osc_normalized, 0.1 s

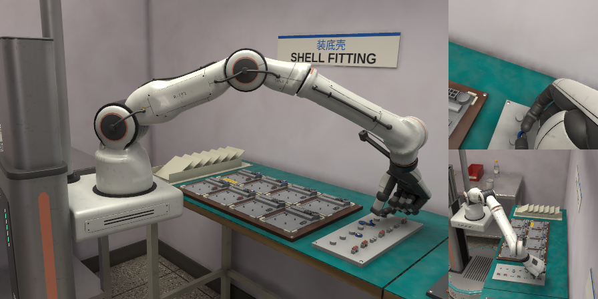R 661 -408 17, -16 28 -95, 99 -1 -17, 3, tips 25 49 155, 26 83 156, 9 63 90, -14 58 81, -31 58 73. Base. Camera -341 -998 456, 58 78 -23, 81 -59 2

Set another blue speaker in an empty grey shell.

[-0.004, 0.055, 0.048, -0.021, 0.009, -0.083, 1.00, 0.001, 0.007, -0.004, 0.005, -0.007, 0.000, 0.000, 0.000, 0.000, 0.000, 0.000, 0.000, 0.000, 0.000, 0.000, 0.000, 0.000, 0.000]
